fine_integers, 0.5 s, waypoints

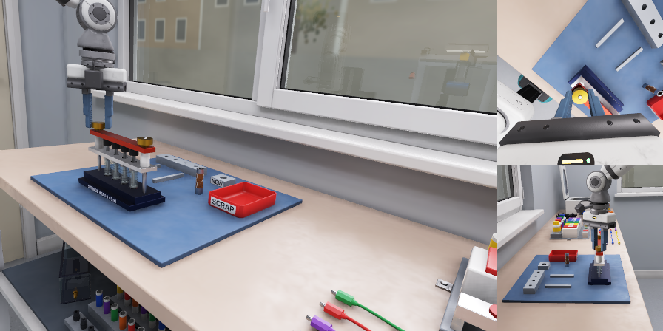R 451 -143 154, 0 0 -100, 76 -65 0, 29. Base. Camera 68 -847 284, 78 57 -26, 61 -79 10
45075,-14262,15385,28544,13110,57,2872,0,0,0

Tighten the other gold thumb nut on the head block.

45079,-14252,15432,31379,-1099,79,0,13,-3,1
